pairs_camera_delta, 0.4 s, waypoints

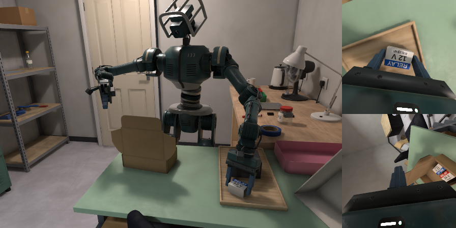R -293 -37 1017, 18 70 -69, -6 71 71, 0. L 247 267 839, -16 98 10, -74 -19 65, 72. Base. Camera 1393, -3 -95 -31

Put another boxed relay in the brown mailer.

R: position x=+0 y=+0 z=+0 | L: position x=+0 y=+0 z=+0 rotation rx=+0.1 ry=+0.1 rz=-0.1 grip=-6
